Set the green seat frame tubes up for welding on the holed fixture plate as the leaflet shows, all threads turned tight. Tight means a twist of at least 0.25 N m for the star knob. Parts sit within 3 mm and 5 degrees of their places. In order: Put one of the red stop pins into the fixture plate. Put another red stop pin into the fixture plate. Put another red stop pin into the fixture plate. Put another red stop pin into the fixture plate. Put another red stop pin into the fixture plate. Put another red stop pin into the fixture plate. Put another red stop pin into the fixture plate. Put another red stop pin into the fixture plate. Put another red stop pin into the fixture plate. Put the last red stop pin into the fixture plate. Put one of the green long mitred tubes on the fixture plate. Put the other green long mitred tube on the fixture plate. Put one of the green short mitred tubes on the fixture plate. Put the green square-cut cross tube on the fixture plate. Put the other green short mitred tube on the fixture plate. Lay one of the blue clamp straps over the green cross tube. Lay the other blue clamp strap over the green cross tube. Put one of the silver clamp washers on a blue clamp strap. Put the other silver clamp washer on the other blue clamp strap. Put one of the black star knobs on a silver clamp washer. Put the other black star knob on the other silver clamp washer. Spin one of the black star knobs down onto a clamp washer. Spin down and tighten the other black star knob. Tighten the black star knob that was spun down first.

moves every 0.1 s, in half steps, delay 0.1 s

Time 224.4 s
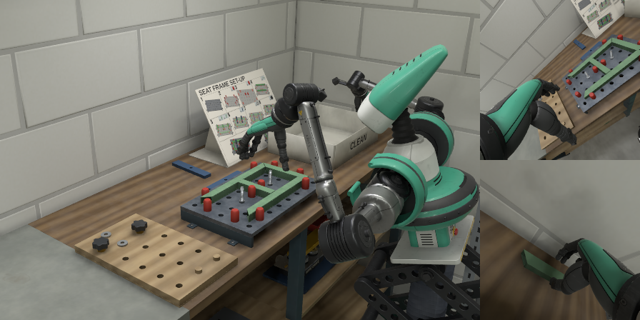C523 R634690814507599510560488579040t515520625i523575626m507574626r490540566l478539560e675657729 L518635561500600500573500431096t515512623i521394624m504394625r487393622l472396602e558654500

R500530500
R500522500
R500514500
R500508500
hold
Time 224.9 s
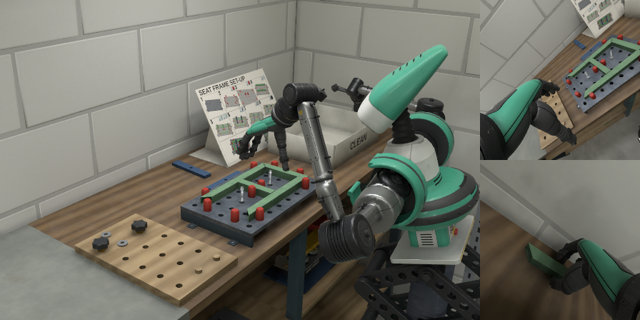C523 R634697814507599509560488579040t515520625i523575626m507574626r490540566l478539560e676658728 L518635561500600500573500432096t515512623i521394624m504394625r487393622l472396602e558654500

hold
hold
R502498499t500506500i500493500m500494500
R502496499t500511500i500487500m500488500
Rt500512500i500486500m500487500
Rt500504499i500496499m499498499
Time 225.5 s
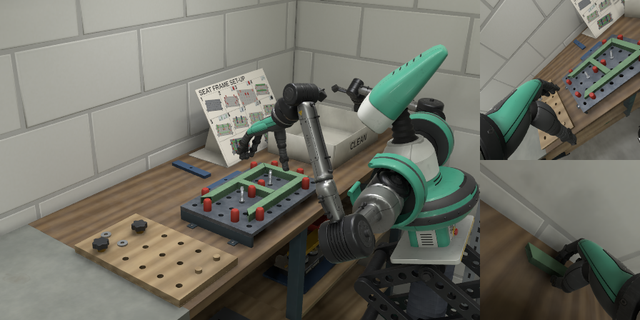C523 R634697814507599509560488579025t515526625i524566626m507567626r490540566l478539560e676658728 L518635561500600500573500431096t515512623i521394624m504394625r487393622l472396602e558654500

Rt501512496i499495497m499497497r500500498l501500498
R500498500t502523492i498491496m499492495r500500497
R499486498t503528490i498487496m499488495l501500497
R497468497t503526490i498486495r500500497l501500497
R496446495t502526490i498484495m500487495r500500497
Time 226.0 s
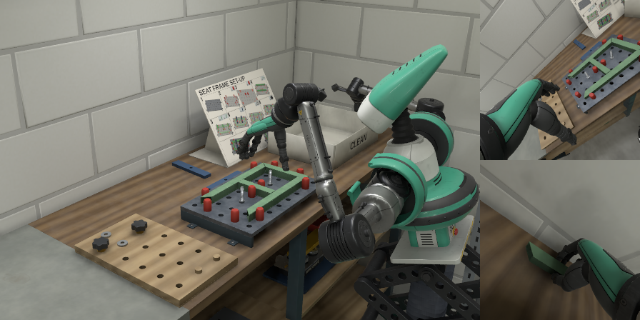C523 R634696814507599509560488579020t515530624i523565625m506565624r490540563l479539557e676658728 L518635561500600500573500431096t515512623i521394624m504394625r487393622l472396602e558654500

R496426493501500498500m500487495r500500497l500500498
R494406487r500500497l500500498
R488394481503500497500t503527490l500500498
R480396468508500493500r500501497l500501498
R470406457512498492500
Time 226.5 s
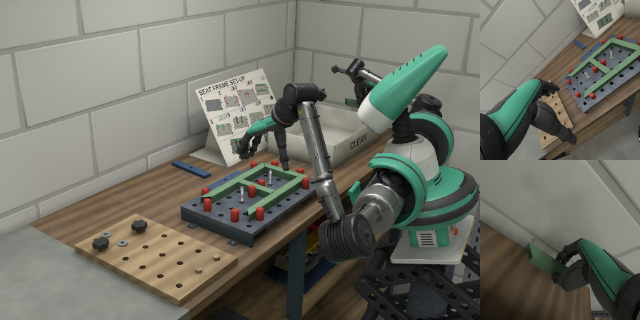C523 R632673811509599512560485578019t515530624i523564625m506564624r490540559l479539554e673655729 L518635561500600500573500432096t515512623i521394624m504394625r487393622l472396602e558654500

R463428446512494492500
R461454441508488493500r499501499l500501498
R468476449503478497500
R478492463499468498500
R478498463498462501500t502527489r500501499l500501499
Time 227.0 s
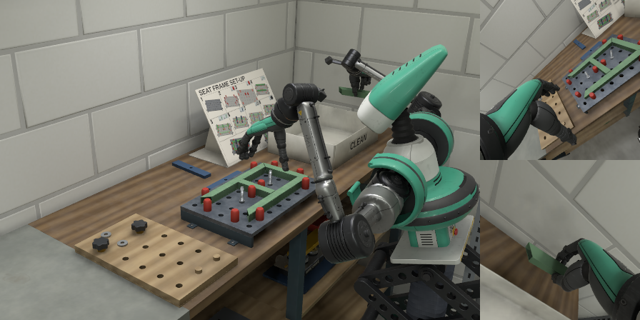C523 R623659798512597521549476584019t515530624i523564625m506564624r490541557l478541551e672653730 L518635561500600500573500431096t515512623i521394624m504394625r487393622l472396602e558654500

R472498454498460501500
R467498447498460501500
R464496444498462501500
R464496442498462501500
R464496442498462501500
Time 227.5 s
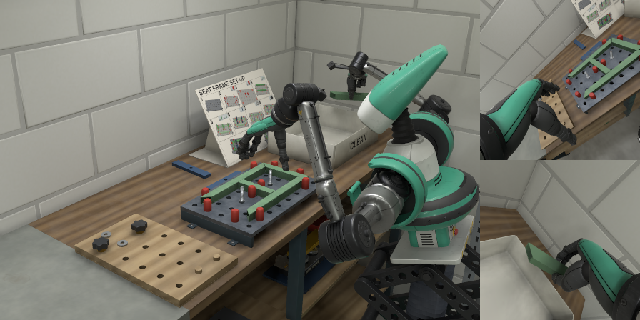C523 R614659785505597523515477596019t515530624i523564625m506564624r490542556l478542551e680656727 L518635561500600500573500432096t515512623i521394624m504394625r487393622l472396602e558654500

R467496445498462501500
R467496447498462501500
R469498451498462501500
R470498455498462501500e511510497
R472496456498462501500e511510497
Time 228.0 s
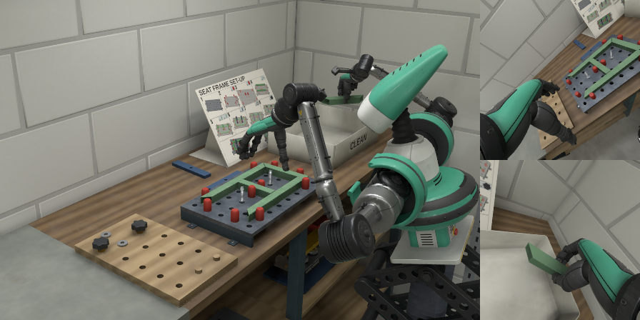C523 R604658771497598522480478596019t515530624i523564625m506564624r490542556l478542551e685657724 L518635561500600500573500431096t515512623i521394624m504394625r487393622l472396602e558654500

R472496456498460501500e510508497
R472496454498460501500e510504497
R474498454498462501500e508504498
R474498456498462501500e507504496
R472498454498462501500e506502498
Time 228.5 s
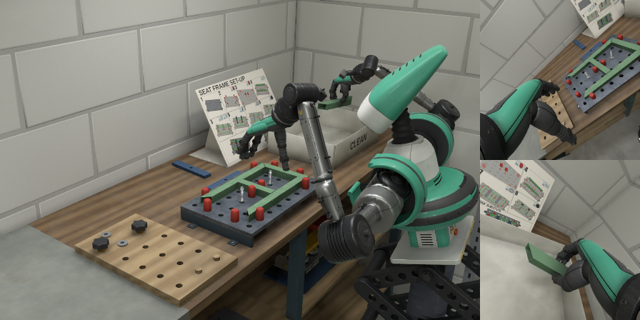C523 R595658759489598518447479582019t515530624i523564625m506564624r490542556l478542551e687659723 L518635561500600500573500431096t515512623i521394624m504394625r487393622l472396602e558654501

R465498448498462501500e497500503
R461496439499462498500
R456496432499462496500
R453496426496462495500
R450498425496462495500
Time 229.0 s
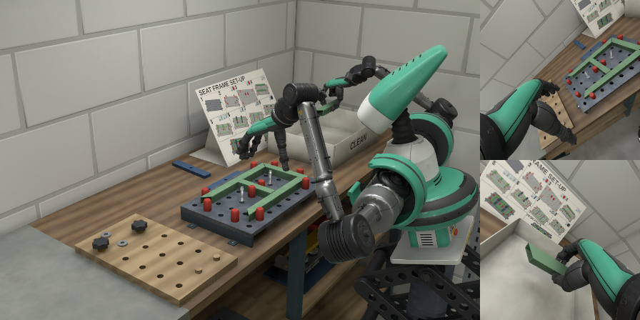C523 R584658743486598512421482559019t515530624i523564625m506564624r490542556l478542551e685658724 L518635561500600500573500432096t515512623i521394624m504394625r487393622l472396602e558654501

R450498425498462494500
R452498425499462496500
R452498425497462497500
R452498425496462495500e455472509
R450498425496464495500
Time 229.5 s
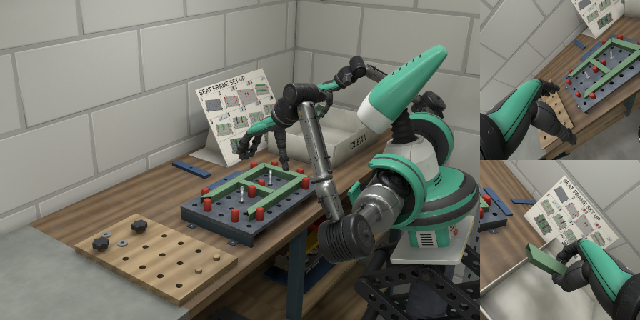C523 R570658722488599505405487527019t515530624i523564625m506564624r490542556l478542551e675653728 L518635561500600500573500432096t515512623i521394624m504394625r487393622l472396602e558654501

R457496434499466496500
R464500444499468496500
R473498460498476499500
R484498474498484499500
R494498487500492500500
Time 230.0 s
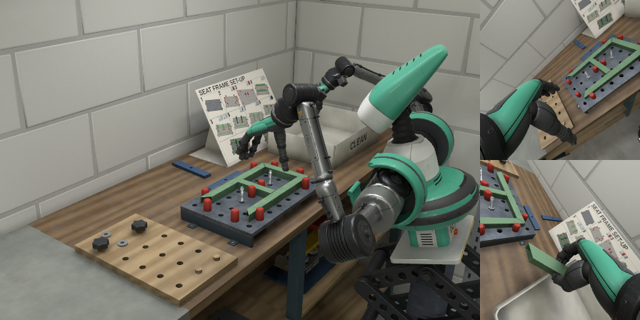C523 R560658707491600500400491500019t515530624i523564625m506564624r490542556l478542551e663647731 L518635561500600500573500431096t515512623i521394624m504394625r487393622l472396602e559654500

R499498496500496500500
hold
hold
hold
B500506499
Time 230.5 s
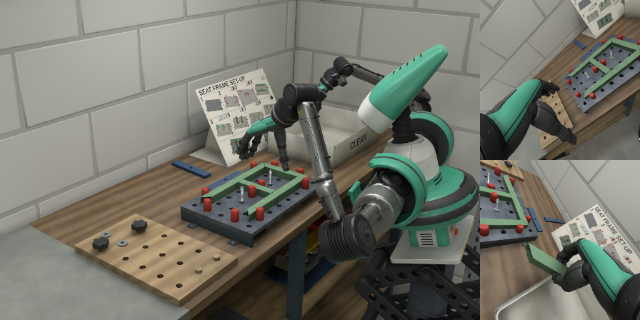C523 R559658706492600500400492497019t515530624i523564625m506564624r490542556l478542551e661646731 L518635561500600500573500431096t515512623i521394624m504394625r487393622l472396602e559654500

B501515497
Rm500488496r500501499 B502526494
B503536492
B504545490
B505552488
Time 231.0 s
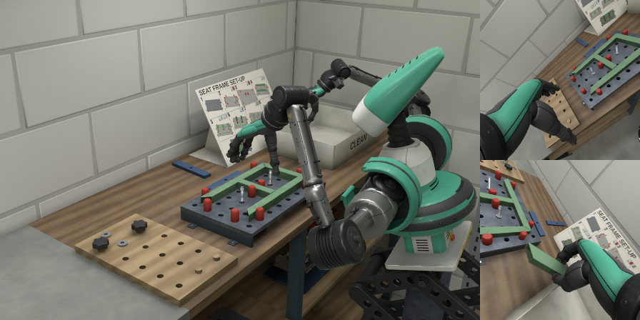C523 R555658697492600500400492499019t514530624i523564625m507564625r490543556l478542550e658647722 L511635554500600500572500430096t515512623i521394624m504394625r487393622l472396602e551654493

B505557487
B505561486
B505563486
B505562486
B505560486
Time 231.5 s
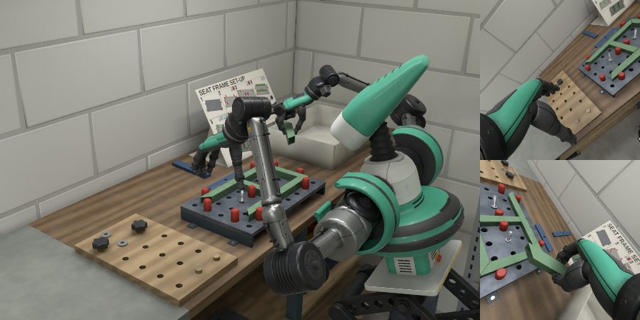C523 R541658675492600500400492504019t514530624i523564625m507565625r490543555l478542550e646647696 L490635533500600500568500427096t515512623i521394624m504394625r487393622l472396602e528654472

B505556487
B505550489
B504543491
R503498503 B503534492
B502524494
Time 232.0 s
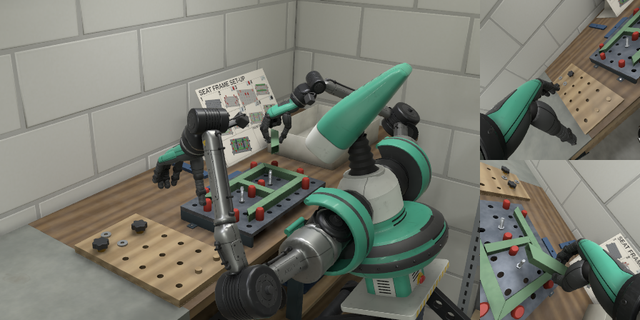C523 R528658656492600501401492509019t514530624i523564625m507565625r490543555l478542550e633646672 L471635517500600500565500424096t515512623i521394624m504394625r487393622l472396602e506654453

B501513497
hold
hold
hold
hold
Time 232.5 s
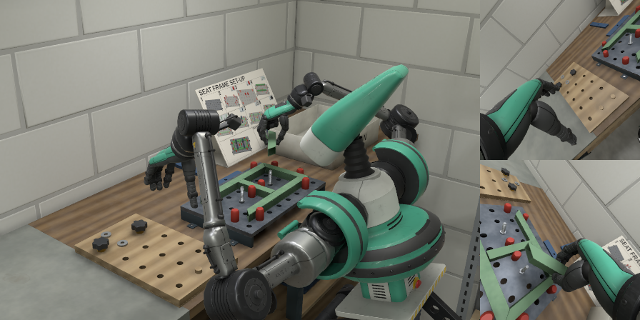C523 R527658654492600501401492509019t514530624i523564625m507565625r490543555l478542550e631646666 L468635515500600500564500423096t515512623i521394624m504394625r487393622l472396602e500654449

hold
Rt504527490m499487495
hold
hold
R494498485500494500500
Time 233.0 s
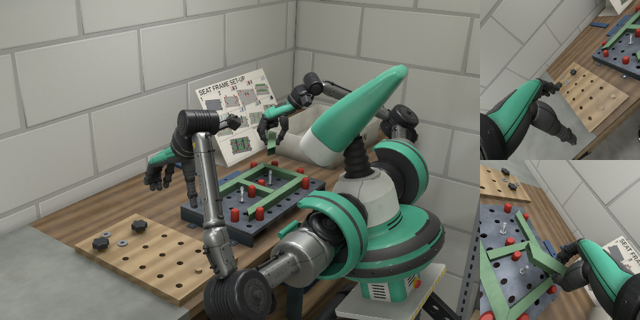C523 R526658654492600501401492509019t515530624i523564625m507564625r490543555l478542550e631646666 L468635515500600500564500423096t515512623i521394624m504394625r487393622l472396602e500654449

R485500470500486500500
R474502455500476500500
R468504442500470500500
R463504431500466500500
R459504426498462501500
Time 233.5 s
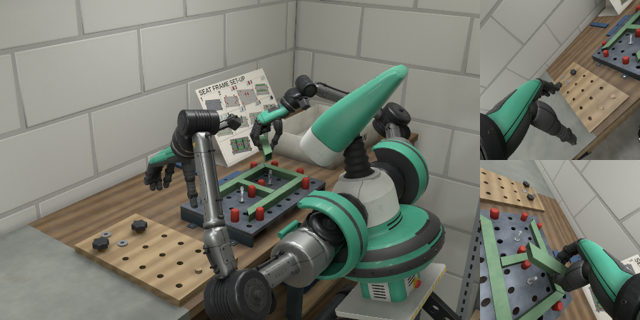C523 R520659642492600499401492490019t515530624i523564625m507564625r490543555l478542550e624645667 L468635515500600500564500423096t515512623i521394624m504394625r487393622l472396602e500654449

R459504426498462501500e446486502
R459506426498462501500
R459504426501462502500t503526490i499486495m499489495
R459506426500462500500
R459504426498462501500e425494489
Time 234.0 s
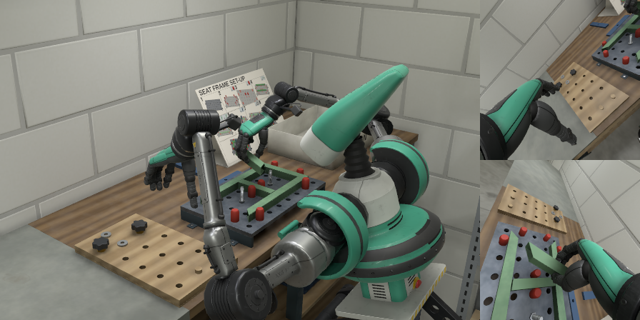C523 R508661622493600496411492455019t515530624i524564625m507564625r490543555l478542550e608642668 L468635515500600500564500423096t515512623i521394624m504394625r487393622l472396602e501654449

R460504428498462501500e428496486
R464504433499462503500e429502483
R467502440499464503500e435502481
R471510449500468500500
R475516454500474500500
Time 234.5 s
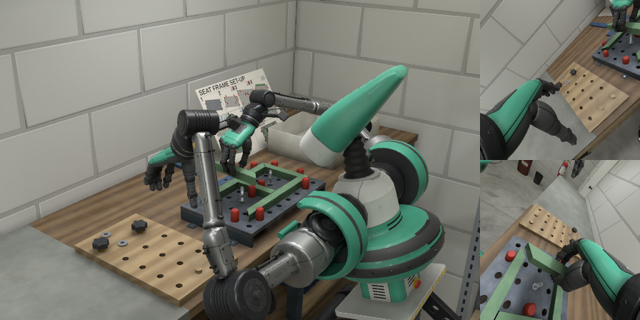C523 R497663604494600493432491428019t515530624i524563625m507564625r490543555l478542550e588642664 L468635515500600500564500423096t515512623i521394624m504394625r487393622l472396602e500654450

R477538458498484501500
R478552464
R486548478
R495532489e498508501
R500516496e503500501
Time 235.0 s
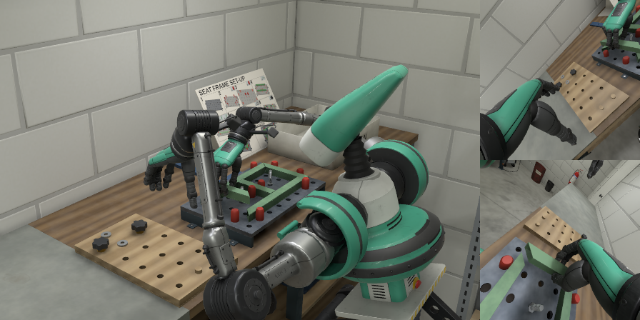C523 R492674596495600492439490421019t515530624i524563625m507564625r490543555l478542550e578646661 L468635515500600500564500423096t515512623i521394624m504394625r487393622l472396602e500654449

R502506499
R500502500
hold
hold
hold
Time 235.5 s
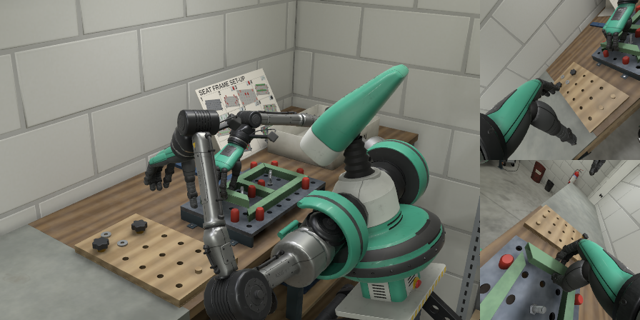C523 R492676595495600492439490421019t515529624i524563625m507564625r490543555l478542550e578647661 L468635515500600500564500423096t515512623i521394624m504394625r487393622l472396602e501654449

hold
R502500499501502502500
R499502498502502504500
R499504498502502504500
R500508500
R500510500
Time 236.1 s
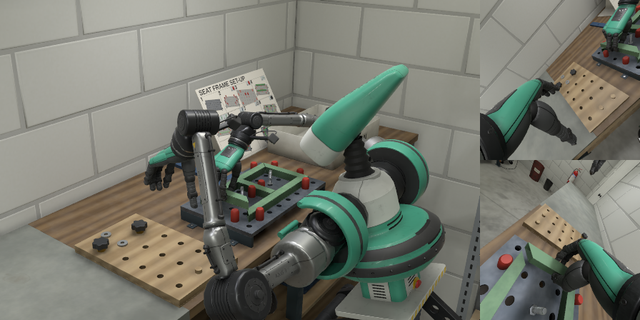C523 R491677595493599493438490422019t515529624i524563625m507564625r490543555l478542550e578647662 L468635515500600500564500423096t515512623i521394624m504394625r487393622l472396602e501654449

R500508500
R500506500
R500508500
R502508499t503527489i497486495
R502510499
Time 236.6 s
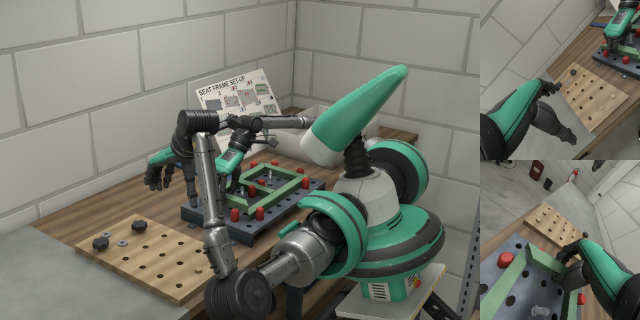C523 R491679595493599493438490422019t515529624i524563625m507564625r490543555l478542550e578648662 L468635515500600500564500423096t515512623i521394624m504394625r487393622l472396602e501654449

R500508500
R500508500
R500508500
R502510499
R500508500
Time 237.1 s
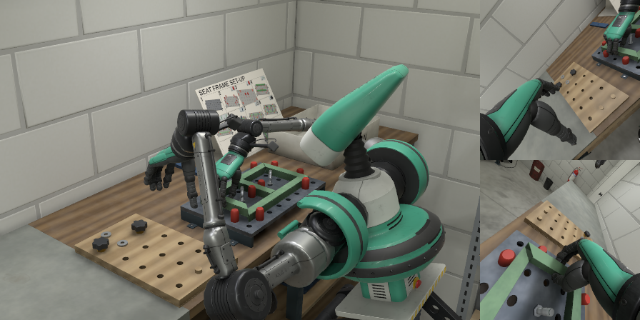C523 R491682595493599493438490422019t515530624i523564625m507564625r490543555l478542550e578649662 L468635515500600500564500423096t515512623i521394624m504394625r487393622l472396602e501654449

R500508500
R500508500
R502508499
R502508499
R502508499
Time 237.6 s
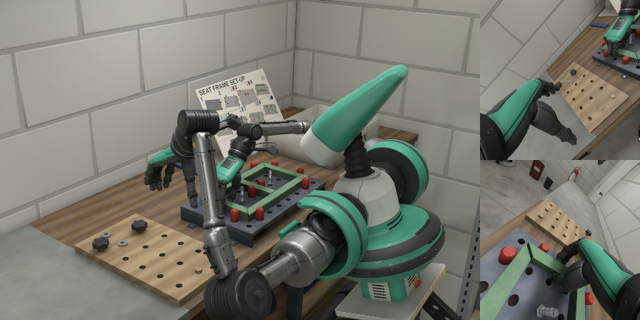C523 R491685595493599493438490422019t515530624i523564625m506564625r490543555l478542550e579651663 L468635515500600500564500423096t515512623i521394624m504394625r487393622l472396602e501654449

R500506500
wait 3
Rt501515496i499493498m500494498
Rt500500501i500499500m500499500
R502498499t500499500i500501500m500501500
R502496499t500499500i500502500m500502500
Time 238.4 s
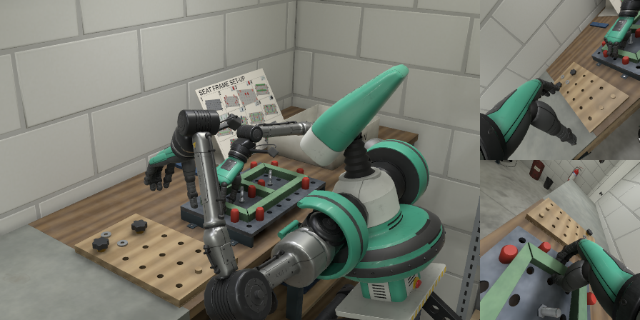C523 R491686595492599493438490422022t515528625i523564625m507565625r490543555l478542550e579651663 L468635515500600500564500423096t515512623i521394624m504394625r487393622l472396602e501654449

R500482500t500499499i500502500m500502500
R501462502t500498500i500503500m500503500e501478497
R501438508t500491500i500508500m500508500r500499504l500499503e500468496
R500426515500502500500t500492500i500508500e503470497
R499442527500514500500r500498507l501498506
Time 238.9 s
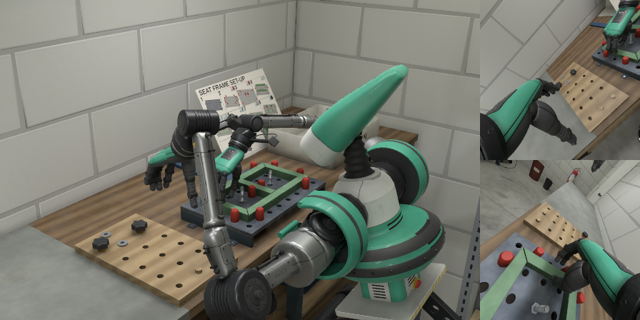C523 R491676596492599493438490422033t515523624i523571625m507571625r490542557l478541552e579647662 L468635515500600500564500423096t515512623i521394624m504394625r487393622l472396602e500654449

R497468538502526499500r500499504l500499503
R499488546501534497500r500500502l501498504
R498494549499536498500r500500502l501499503
R497498554500538500500
R499500557502538499500r500500502
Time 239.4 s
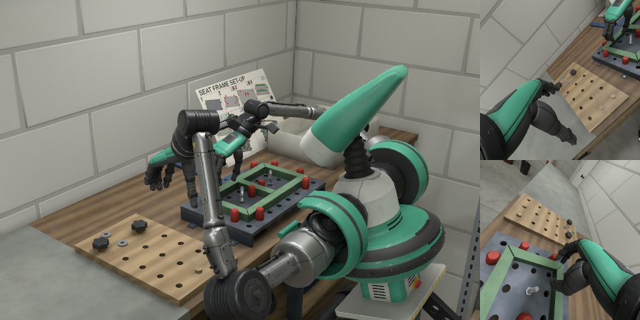C523 R491670608492600495420491441041t515519624i523575625m507574625r490541563l479539558e585643664 L468635515500600500564500423096t515512623i521394624m504394625r487393622l472396602e500654449

R498500560502538499500r500500502l500500501e531482506
R497498558502538499500l500500501
R497498558501538497500
R496500561501538497500r500499501
R496500561502538499500
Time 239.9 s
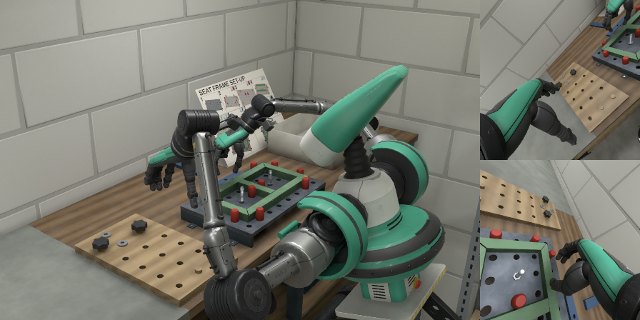C523 R490670624493600498404493474041t515518624i523575625m507574625r490541565l479539559e593639665 L468635515500600500564500423096t515512623i521394624m504394625r487393622l472396602e500654449

R498498560500538500500
R498498560499536498500
R496498561499536498500
R495498559502538499500e510486498
R495500559502538499500
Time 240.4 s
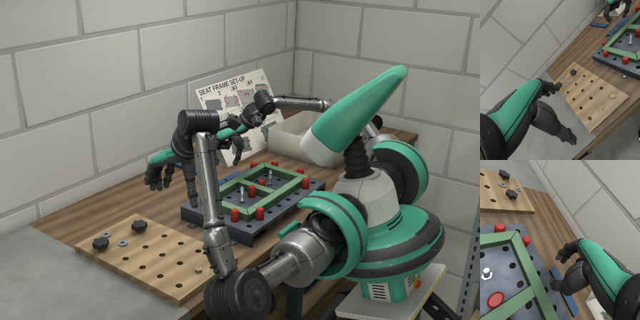C523 R490670641494600500401494508041t515518624i523575625m507574625r490540566l479539559e597638666 L468635515500600500564500423096t515512623i521394624m504394625r487393622l472396602e500654449

R497498558499538498500
R497500558499538498500
R497500554502538499500
R497502547502536499500
R498506540499536498500
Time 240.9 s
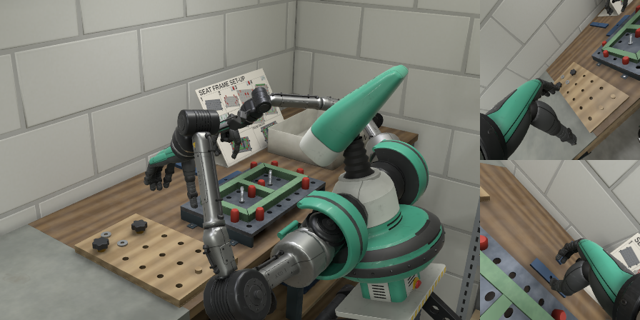C523 R489671656496600502410495543041t515518624i523575625m507574625r490540566l479539559e597636665 L468635515500600500564500423096t515512623i521394624m504394625r487393622l472396602e500654449

R498518536499534498500
R498550536500522500500e495510502
R497578538e503520507
R500584524
R501574508502500499500
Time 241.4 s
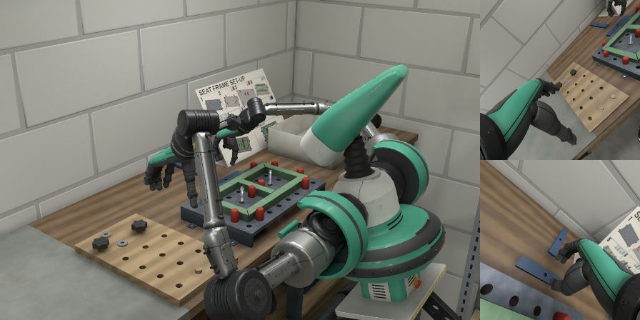C523 R489683667497600502420496560041t515518624i523575625m507574625r490540566l479539559e595638665 L468635515500600500564500423096t515512623i521394624m504394625r487393622l472396602e501654449

R500552500
R499528498
R502512499
R502506499
hold
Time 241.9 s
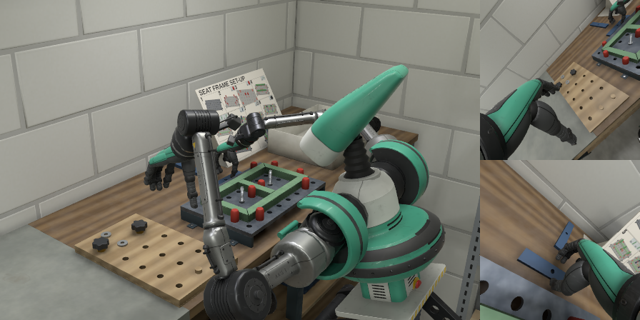C523 R489693667497600503420496560041t515518624i523575625m507574625r490540566l479539559e595643667 L468635515500600500564500423096t515512623i521394624m504394625r487393622l472396602e500654449

R500502500
hold
hold
R500498500
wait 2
R500502500498500501500
R500506500
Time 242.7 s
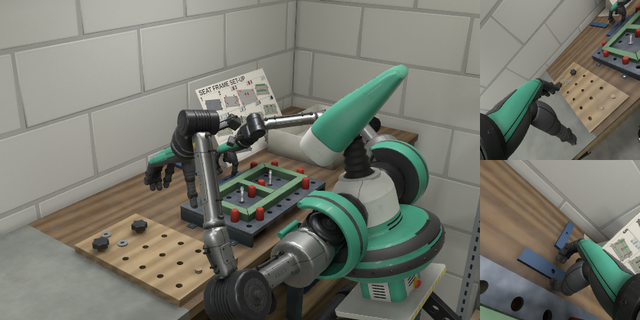C523 R489694667497600503420496560041t515518624i523575625m507574625r490540566l479539559e595643667 L468635515500600500564500423096t515512623i521394624m504394625r487393622l472396602e500654449

R500510500
R500510500
R500510500
R500510500
R500512500
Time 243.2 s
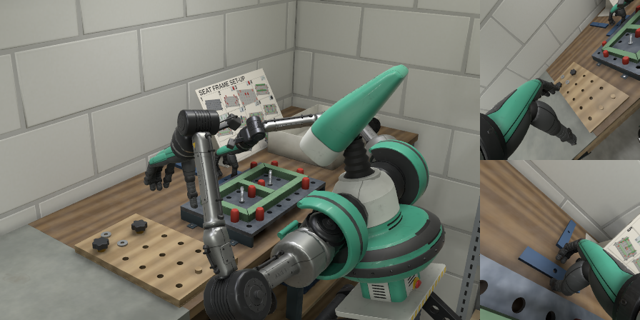C523 R489696667497600502420496560041t515518624i523575625m507574625r490540566l479539559e595644667 L468635515500600500564500423096t515512623i521394624m504394625r487393622l472396602e500654449

R500512500
R502510499
R502510499
R500510500
R500500500
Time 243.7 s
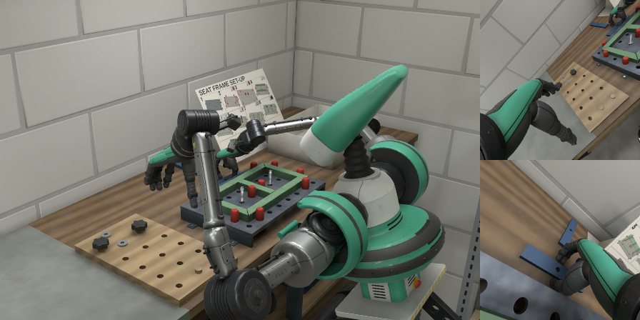C523 R489699667497600502420496560041t515518624i523575625m507574625r490540566l479539559e595645667 L468635515500600500564500423096t515512623i521394624m504394625r487393622l472396602e500654449

hold
hold
Rt501501501
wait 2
R500500500t501502500i500498500m500499500
Rt500508500i500493500m500493500
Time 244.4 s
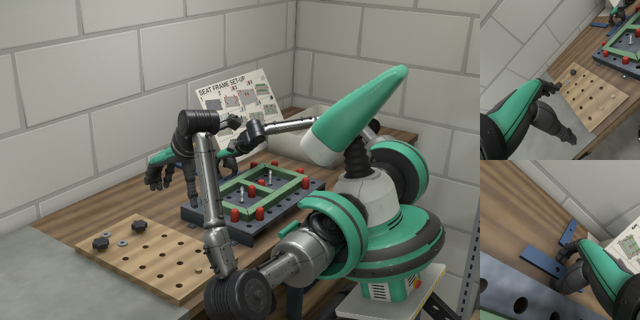C523 R489699667497600502420497560041t515519625i523575625m507574625r490540566l479539559e595645667 L468635515500600500564500423096t515512623i521394624m504394625r487393622l472396602e500654449

Rt500506499i500494500m500494500
Rt501512498i500496499m499496499r500500499l500500499
Rt502521494i499492498m499492497r500500497l500500498
Rt503530490i499487496m499488495l501500497
Rr500500497
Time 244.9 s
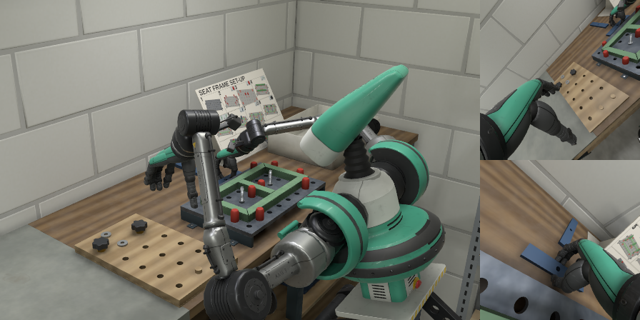C523 R489699667497600502420497560027t515526624i523569625m506569625r490540564l479539558e595645667 L468635515500600500564500423096t515512623i521394624m504394625r487393622l472396602e500654449

R500500500i499486496m500487495r500500497l501501497
R500502500r500500497
R500504500r500500497l500500498
Rr500500497l500500498
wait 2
Ri498486496r500501498l500501498
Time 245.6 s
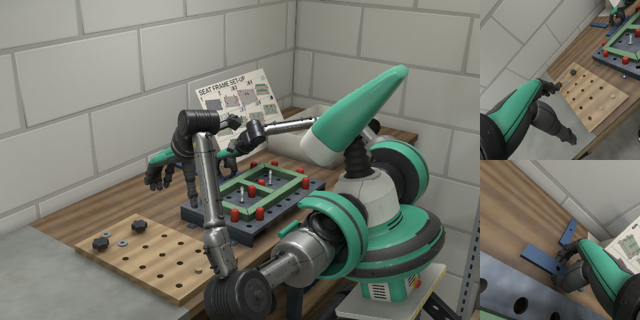C523 R489699667497600502420496560026t515527624i524568625m507569624r491540559l479540553e595645667 L468635515500600500564500423096t515512623i521394624m504394625r487393622l472396602e500654449

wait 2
R500490500r499501499l500501499
R500474500
R500446500
R501420497r500502499l500501500
R503398492e506464493
